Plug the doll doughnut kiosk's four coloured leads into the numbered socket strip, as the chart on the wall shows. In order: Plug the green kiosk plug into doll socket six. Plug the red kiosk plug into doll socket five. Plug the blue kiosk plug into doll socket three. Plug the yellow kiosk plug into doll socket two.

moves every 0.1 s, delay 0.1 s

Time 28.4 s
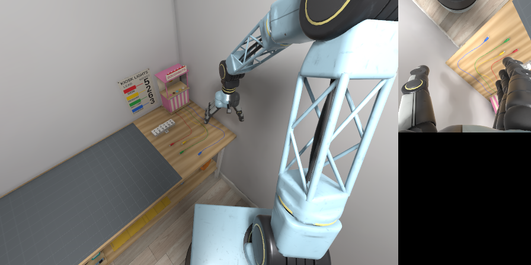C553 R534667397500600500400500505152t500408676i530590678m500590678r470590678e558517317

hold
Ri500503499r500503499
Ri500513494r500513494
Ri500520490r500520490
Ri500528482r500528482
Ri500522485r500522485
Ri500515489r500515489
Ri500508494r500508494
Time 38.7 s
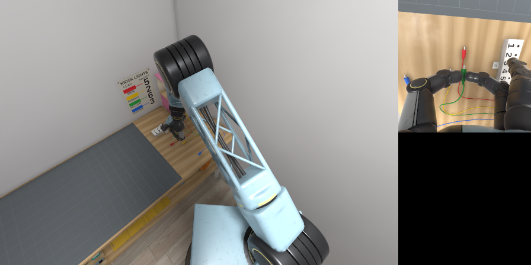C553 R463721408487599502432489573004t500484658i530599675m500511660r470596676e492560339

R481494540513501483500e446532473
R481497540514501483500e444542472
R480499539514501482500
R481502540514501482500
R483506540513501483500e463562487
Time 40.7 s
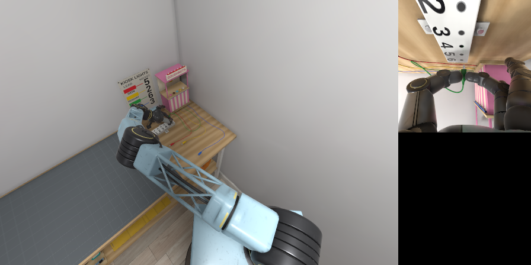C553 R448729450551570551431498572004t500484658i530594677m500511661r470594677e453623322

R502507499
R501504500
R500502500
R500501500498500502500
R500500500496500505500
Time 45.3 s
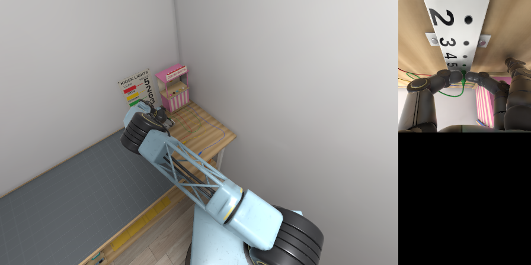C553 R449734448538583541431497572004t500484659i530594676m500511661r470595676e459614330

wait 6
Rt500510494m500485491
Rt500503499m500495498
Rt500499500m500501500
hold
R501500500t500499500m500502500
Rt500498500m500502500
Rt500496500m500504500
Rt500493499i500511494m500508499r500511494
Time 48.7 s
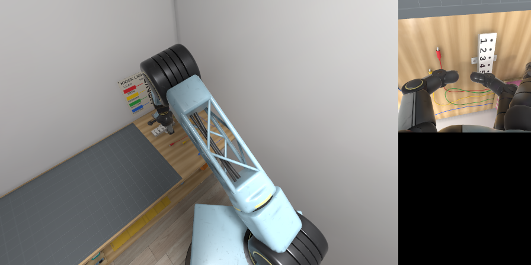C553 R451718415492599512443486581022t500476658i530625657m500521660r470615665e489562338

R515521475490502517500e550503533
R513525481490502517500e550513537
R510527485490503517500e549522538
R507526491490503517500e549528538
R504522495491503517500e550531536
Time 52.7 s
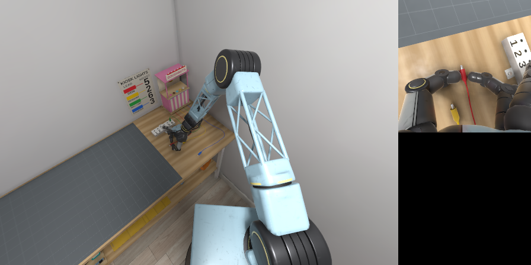C553 R457740402446584493466485593011t500481658i530625656m500516660r470619662e533579368

Rt500503500m500495500
Rt500504500m500495500
Rt500500499i500499501m500498499
Rt500502498i500496503m500495497r500499501
Rt500504498i500493506m500493496r500497503
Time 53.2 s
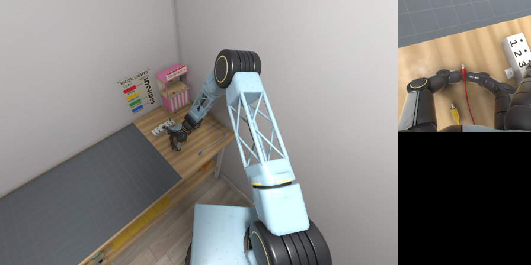C553 R457740402446584494466485593005t500483658i530625657m500512661r470624657e533578368

Rt500505498i500493506r500495505
R500498500i500492506m500492496r500493506
R500494500500500499500t500506497i500492506m500491496r500492506
R499489501502499496500i500492506m500491495r500492506
R498484502504498491500t500507497i500492505m500490495r500493505
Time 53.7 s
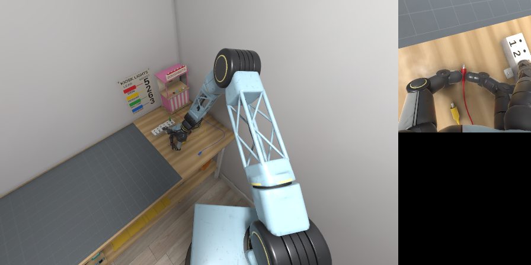C553 R457738402447584494466485593004t500483658i530614666m500511660r470615665e532578367

R497480505506498487500t500507496i500492505m500489494r500492505
R494477508507497485500i500492505r500492505e446470466
R493477512508497485500t500508495i500492505m500488493e445475464
R492478516508497484500t500509495i500492504m500487493r500494503e444482463
R490479519508497483500i500496502m500486492r500496502e444490463
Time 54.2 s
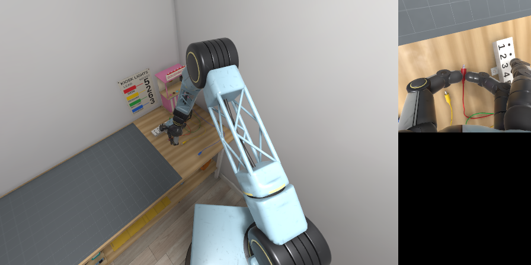C553 R455729406466594502458483589004t500484658i530602673m500511660r470605671e511565354

R489481523509497483500t500510494i500499500m500485491e445497464
R488484525509497483500i500502499r500498501e446505467
R488487527509497482500t500511493m500484490r500499500e449513471
R487490528509497482500m500483490e450521472
R488493529509498482500
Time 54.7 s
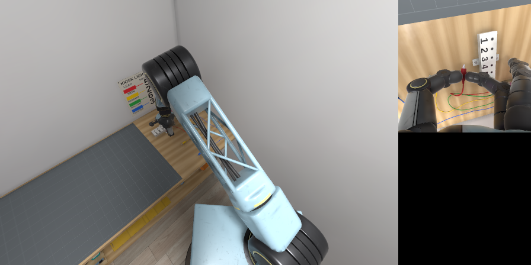C553 R450720418493599515448484584004t500484658i530600674m500511660r470601673e487564338

R488496529509498483500t500512492i500499500m500482489r500499501
R488500530510497483500
R489504530510496482500t500513492i500498501m500481488r500497502
R491508529510496482500
R493511527510497483500t500514491i500497502m500479487r500497501
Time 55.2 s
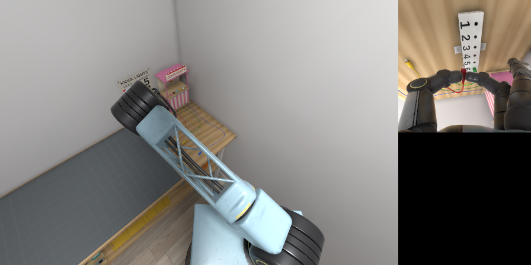C553 R445720434520593529440488579004t500484659i530599674m500511660r470599674e465582327

R497514523509497483500
R498516518509497483500i500497501r500497501
R500516513510496483500
R501515508510496483500
R502512505508497486500
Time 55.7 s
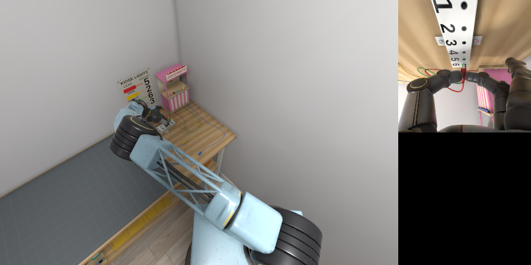C553 R444726444543579544433495574004t500484659i530595676m500511661r470596676e454609322

R502509503506498490500
R502504501503499494500t500513492i500499501m500482489r500499501
Rt500509494i500498501m500487493r500497501
R501500500t500507495m500490495
Rr500499500
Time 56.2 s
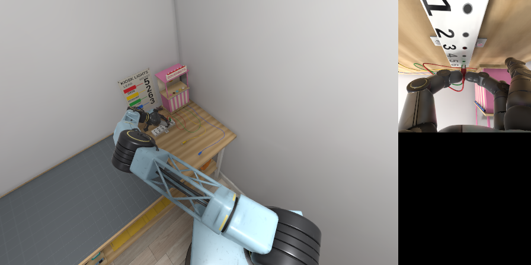C553 R444729445551570550431498572004t500484659i530594676m500511661r470594677e450622319

hold
Ri500501500
hold
Rt500508495m500489493r500501500
R500502500m500488493
R500504500
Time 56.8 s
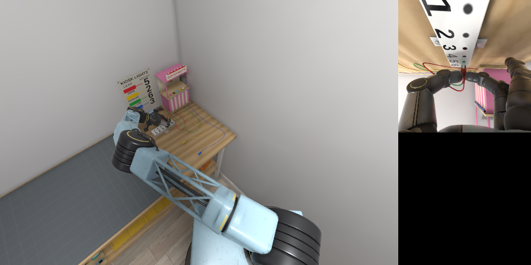C553 R445729445551570550431498572004t500484658i530594677m500511661r470594677e450623319

R500505500
R500504500
hold
R500501499499500502500
R500500499497500505500
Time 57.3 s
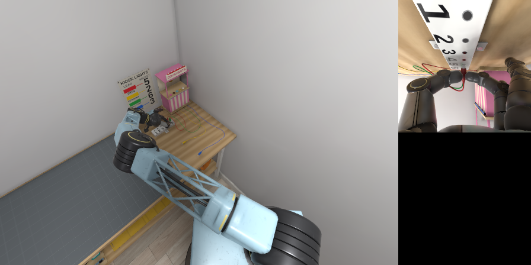C553 R444731445551570550431498572004t500484658i530594677m500511661r470594677e450624319

R500500499495499507500
R499499498493499508500t500509495m500487492
R498499497493500508500
R499499498493500508500t500510494m500484491
R500500499495500506500i500499500m500485491
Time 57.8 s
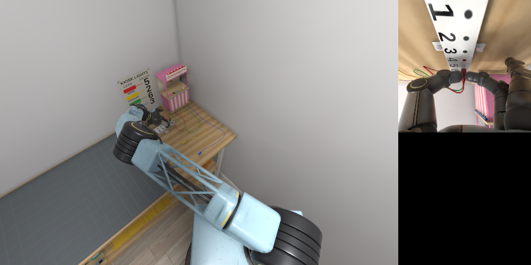C553 R444731444543579544431497572004t500484658i530594677m500511661r470594677e453615323

Rt500509495m500487492
R500500499499500501500t500508495
Rt500509494i500501500m500485491
R500500500t500511493m500483489
Rt500508495i500499500m500488492r500499500
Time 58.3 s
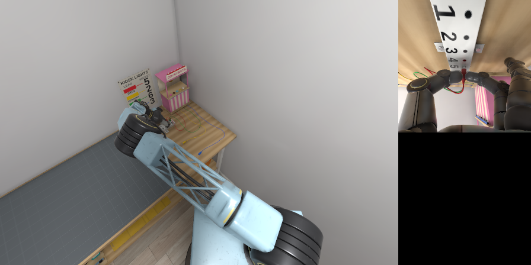C553 R444731443539583541431497572004t500484658i530594677m500511661r470594677e456611326

Ri500499500
R500501500t500510494i500500499m500484490r500501500
R500503501t500509494i500501500m500485491r500501500
R501504501t500508495m500486492
R501505500t500510494m500484490
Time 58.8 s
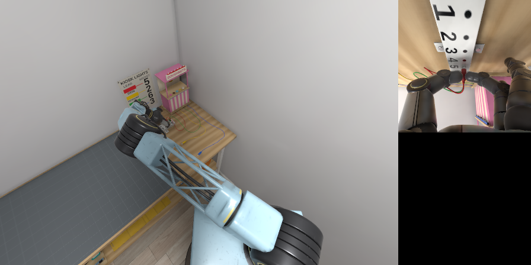C553 R443731444539583540431497572004t500484658i530594676m500511661r470595676e456612326

R501506500t500511493m500482488
R500506500t500513492m500480486
R500507500t500514491m500477485
R501508500t500515491m500475483
R501509500
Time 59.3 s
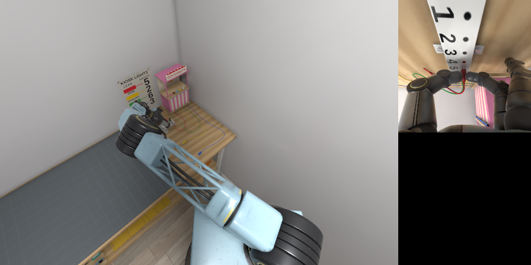C553 R443732444539583541431497572004t500484658i530594677m500511661r470595677e456613326

R501509500
R501505500
R501502500
R501501500
hold
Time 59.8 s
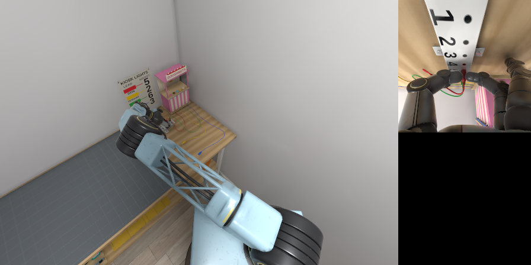C553 R443733444539583541431497572004t500484658i530594677m500511661r470595677e456613326

hold
R501500500
R501498500
hold
Rt500514491m500477484
Rt500515490m500475482
hold
Rt500512493m500481488
Rt500504498m500493497
Rt500499500m500501500
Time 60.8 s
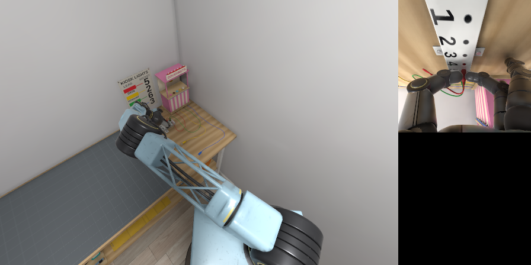C553 R444733443539583540431497572004t500484658i530594677m500511661r470595677e456613326

hold
Rt500498500
Rt500498500m500502500
Rt500496500m500504500
Rt500494500i500510495m500508500r500510495
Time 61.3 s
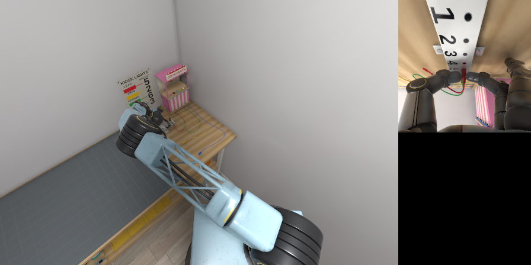C553 R444733444539583540431497572007t500482659i530594677m500513661r470595677e456613326

Rt500492499i500517491m500509499r500517491
R500500500t500495499i500523486r500521487
Ri500519487m500503499r500519487
Rt500500501i500513490r500513490
R500498499t500500501i500509493r500509493
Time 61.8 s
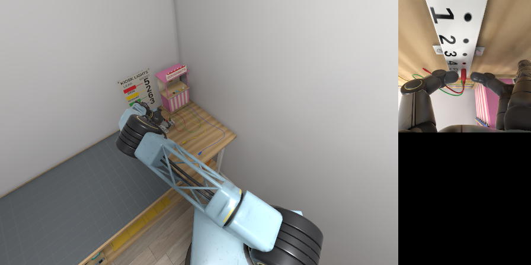C553 R443733444539583540431497572023t500476657i530617663m500522660r470618663e456613326

R498491495t500501500r500505496
R497483489i500503497r500503497
R501474480498499503500i500501499
R508471472495499506500r500501499e501447484
R517473469492498508500e506443486
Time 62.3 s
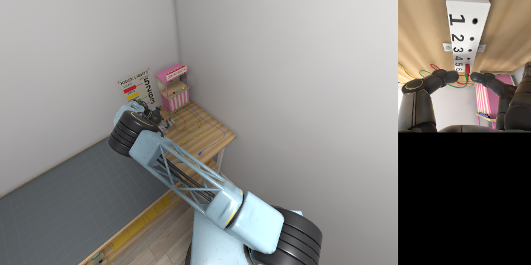C553 R444725438536585540430496572022t500476658i530624657m500521660r470621660e455605323

R523480468490498510500e513445492
R528485469489498511500e525443503
R533489469489498512500r500503497
R535491468488498513500
R535495469488498512500
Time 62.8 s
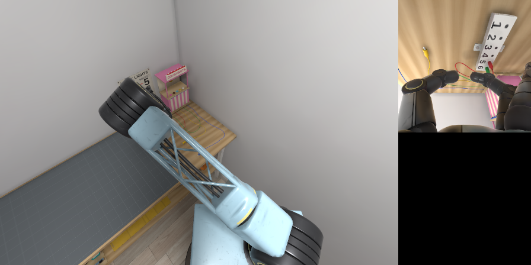C553 R456717422518595526428495569022t500476658i530625657m500521660r470623659e464575320

R536497470488498512500r500503497
R538500469488497513500e558466528
R541501469487497514500e556472526
R542504469487497515500e554481526
R542507470486497515500e552488527
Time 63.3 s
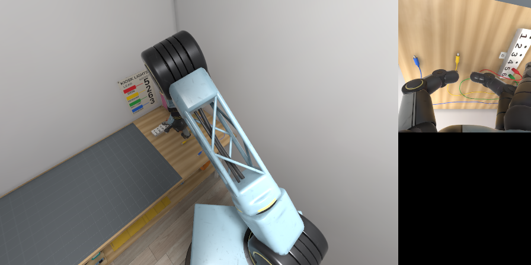C553 R475717405496600507426492566022t500476658i530625657m500521660r470622659e490554333

R542511471486497515500e547497527
R541514472487497514500e540505527
R539518473487497514500e534513528
R537522476487497514500e537520533
R532527481487497515500e541529538
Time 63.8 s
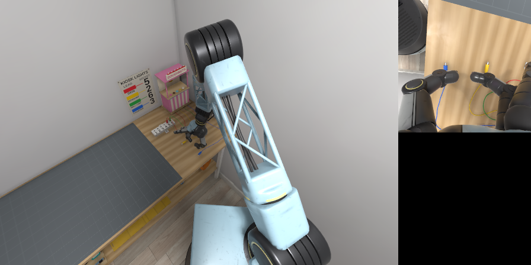C553 R495723390473595485424489564022t500476658i530625657m500521660r470622659e512553346

R525529486488498514500
R515527491490498512500
R507521496493498509500
R502511499496499505500
R501504500
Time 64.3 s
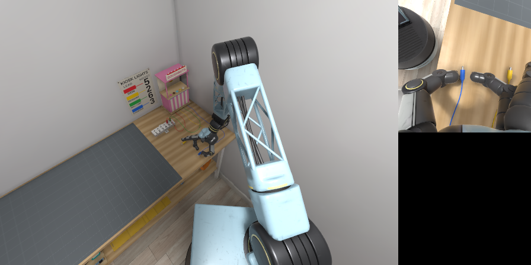C553 R503735384457584468424485563022t500476658i530625657m500521660r470622659e528568362

hold
hold
hold
R499502500
R499504501500501500500
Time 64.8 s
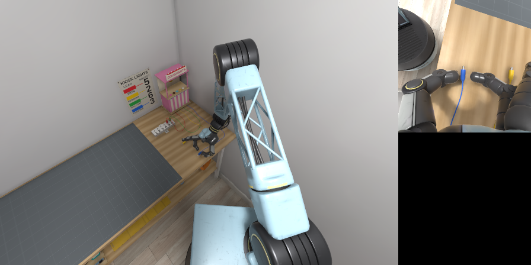C553 R504736384456584467424485563022t500476658i530625657m500521660r470622659e529570363

R499506501
R500506501
R500505500
R500505500
R500505500
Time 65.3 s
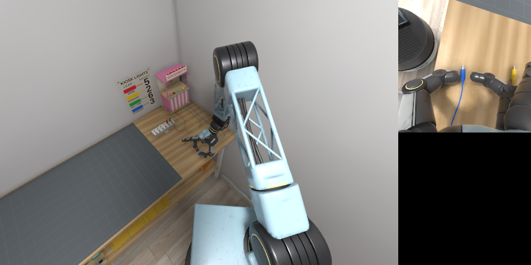C553 R503738385456584468425485564022t500476658i530625657m500521660r470622659e530572364

R500505500
R500504500
R500500500
Rt500499501
hold
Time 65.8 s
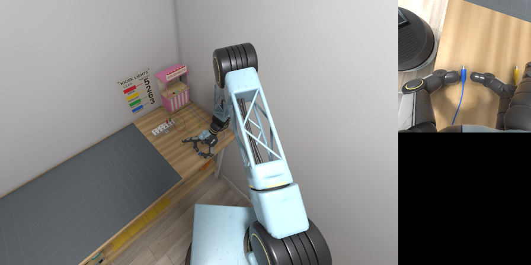C553 R503740385456584468425485564021t500477657i530625657m500521660r470622659e530573365

Rt500499501
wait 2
Rt500501501m500498500r500502498
Rt500504501m500495500
hold
R500501500t500504500m500495500r500503497
Rt500504500m500495500
Rm500495500
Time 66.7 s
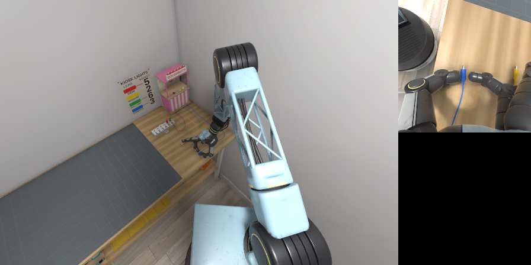C553 R503740385456584468425485564014t500480658i530625657m500517660r470621660e530573365

Rt500503500m500495500
Rt500504500m500495500
Rt500504500m500495500
Rt500500499m500497498
Rt500505496i500495504m500490493r500501499
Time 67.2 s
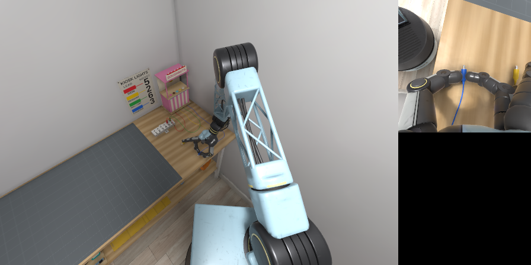C553 R503740385456584468425485564004t500484658i530625657m500511661r470621661e530573365

Rt500509493i500493506m500483488r500497502
Rt500509494i500493506m500484490r500493505
Rt500506497i500492506m500490494r500492506
R500499500t500505497i500492506r500495503
R499492501500500499500i500492506r500498502
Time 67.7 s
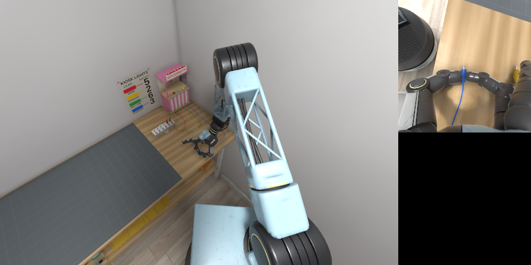C553 R503740385456584468425485564004t500483658i530617663m500511660r470611668e530573365

R496483502501500498500t500507496i500492505m500488493
R486475507505501494500i500492505r500500499
R477471513509502489500t500506497i500492505m500490494
R468472518511503486500t500507496i500492505m500488493r500497501
R463476521512503485500t500509495m500485491r500493504e461473467
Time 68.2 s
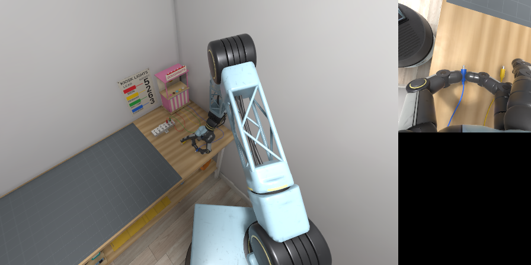C553 R498731388462589474425486564004t500483658i530605671m500511660r470607670e523563358

R461482523513502485500t500510494i500496502m500483489r500492505e466480471
R460484526514502485500t500511493m500481488r500492504e461487472
R458487526514503485500t500512493m500480487e453495471
R458490525513503485500t500513493i500499500m500479487e448503470
R460493525513503485500i500498500r500497501e444511469
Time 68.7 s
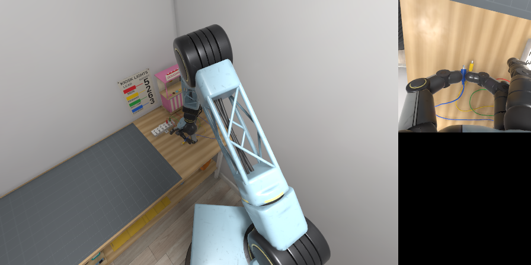C553 R479722400485599497425491566004t500483658i530599675m500511660r470597675e503555342

R460494526513502485500e442517468
R459496526514502485500t500513492i500497501m500479486e442524468
R458497528514503485500e442532469
R457499529515503485500e442541469
R457502529515503484500e442551467
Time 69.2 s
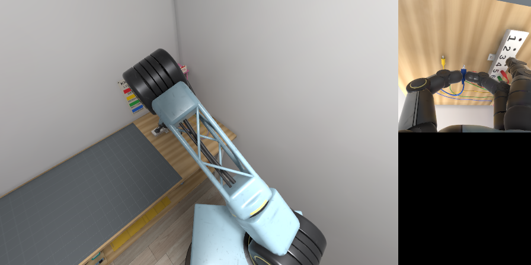C553 R460719414510598518427495568004t500483658i530596676m500511661r470595676e476564328

R459506528515502484500e450558474
R460509530515502484500e462562486
R465512530515502484500e472565495
R473517527514503484500e480569502
R481520520514502486500e485565503
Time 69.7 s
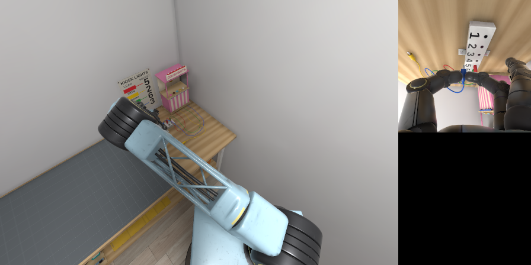C553 R440722429536585539429498571004t500483658i530595676m500511661r470595676e456592319

R491519514512501489500
R497515508509500492500
R500508503505500495500
Rm500480486
Rt500510494i500498501m500485490r500498501
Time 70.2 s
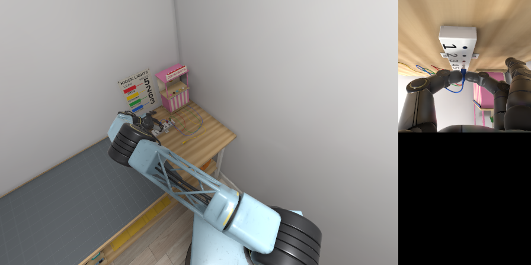C553 R435729435551570550431498572004t500483658i530595676m500511661r470595676e451616320

Rt500506496m500490494
R500501500t500507496m500489493
R501503500m500488493r500500499
R501505500i500501500r500501500
R501506500
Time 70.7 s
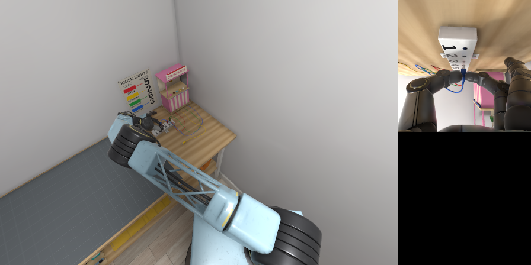C553 R435730436551569551431498572004t500483658i530593677m500511661r470593677e451616319

R500506500
hold
R500502499499500501500t500509495m500487492
R500501499497500504500m500485491
R500500499495500507500i500499500m500486492
